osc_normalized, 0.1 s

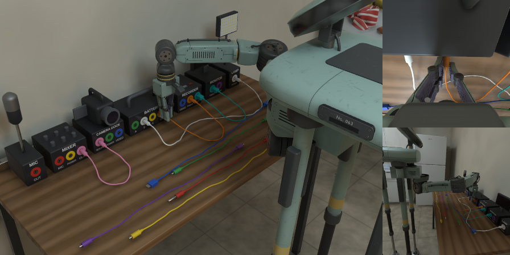R 730 29 55, 0 0 -100, 3 -100 0, 13. Base. Camera -337 893 905, 61 -57 -55, -68 -74 0

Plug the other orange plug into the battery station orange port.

[0.019, -0.002, 0.002, 0.000, 0.000, 0.000, 1.00, 0.000, 0.000, 0.000]
